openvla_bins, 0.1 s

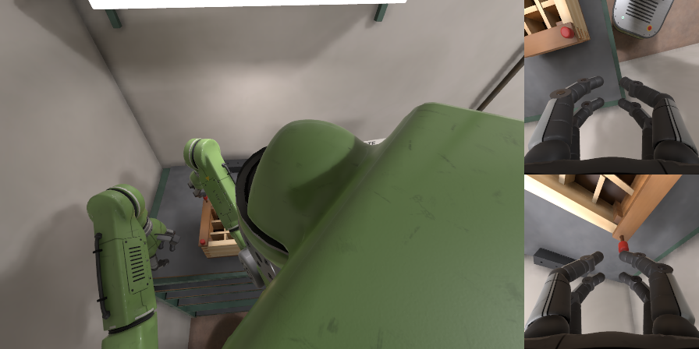R -204 46 768, -20 39 90, -81 45 -38, 21, tips 18 -19 146, 18 19 147, -18 19 146, -18 -19 147. L -288 229 607, 0 65 76, -17 75 -64, 22, tips 18 19 146, 18 -19 147, -18 -19 146, -18 18 146. Base. Head -64 49. Camera 810, 0 -65 -76

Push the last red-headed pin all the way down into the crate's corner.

128 132 132 128 128 128 50 128 128 128 128 128 128 128 128 128 128 128 128 128 128 128 128 128 128 45 128 128 128 128 128 128 128 128 128 128 128 128 128 128 128 128 128
